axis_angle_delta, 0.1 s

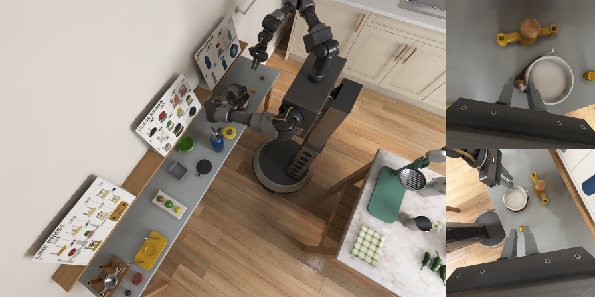R 449 -173 1044, 9 42 -90, 98 -21 0, 15. L 474 43 873, 37 -19 -91, -45 -89 0, 27. Base. Camera -6 811 2250, 25 -30 -92, -85 -52 -7

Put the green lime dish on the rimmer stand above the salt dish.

right position: 0.0 0.1 0.0
left position: 0.0 0.1 1.8; rotation: -0.94 -0.33 -0.06 0.1
base: 0.0 0.0 0.0
